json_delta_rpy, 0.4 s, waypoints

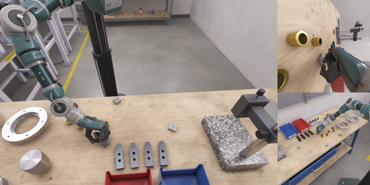R 531 -503 918, 52 -32 -79, 52 85 -1, 0, tips 17 37 107, 19 55 107, 6 43 71, -10 41 62, -21 39 57. Camera 834 -597 1506, -46 52 -72, 75 66 -1

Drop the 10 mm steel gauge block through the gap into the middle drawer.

{"arm": {"position": {"x": 1.6, "y": 18.4, "z": 4.3}, "grip": 0.28, "thumb": {"thumb_x": -1.6, "thumb_y": -19.8, "thumb_z": 0.2}, "index": {"index_x": -2.8, "index_y": 21.6, "index_z": -0.1}, "middle": {"middle_x": 0.0, "middle_y": 0.0, "middle_z": 3.2}, "ring": {"ring_x": 0.0, "ring_y": 0.0, "ring_z": 3.5}, "little": {"little_x": 0.0, "little_y": 0.0, "little_z": 2.0}}}
